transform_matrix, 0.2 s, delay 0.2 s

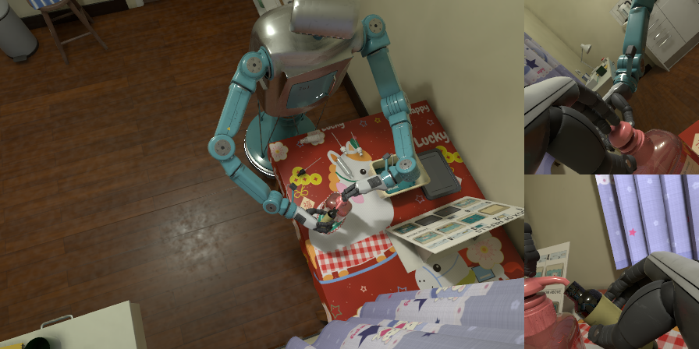R 647 -150 829, 17 88 -45, 95 -2 32, 30, tips 16 24 125, 21 68 126, 4 69 125. L 610 -52 894, 0 -38 -93, 4 92 -38, 40, tips 15 -19 125, 21 -74 125, 4 -74 125. Base. Camera 834 -537 2061, -34 17 -93, 39 92 3
right matrix: -0.274 0.947 0.169 0.647 0.476 -0.020 0.879 -0.150 0.836 0.321 -0.446 0.829; gripper: 0.030; thumb: 0.016 0.024 0.125; index: 0.021 0.068 0.126; middle: 0.004 0.069 0.125
left matrix: -0.999 0.045 0.002 0.610 0.041 0.925 -0.378 -0.052 -0.019 -0.378 -0.926 0.894; gripper: 0.040; thumb: 0.015 -0.019 0.125; index: 0.021 -0.074 0.125; middle: 0.004 -0.074 0.125
base: 0.000 0.000 0.000

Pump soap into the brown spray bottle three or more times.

right matrix: -0.272 0.947 0.169 0.649 0.476 -0.020 0.879 -0.150 0.836 0.319 -0.446 0.828; gripper: 0.015; thumb: 0.017 0.045 0.119; index: 0.020 0.052 0.121; middle: 0.004 0.063 0.123
left matrix: -0.999 0.038 -0.012 0.610 0.040 0.940 -0.338 -0.051 -0.001 -0.338 -0.941 0.875; gripper: 0.038; index: 0.022 -0.074 0.125; middle: 0.004 -0.071 0.128
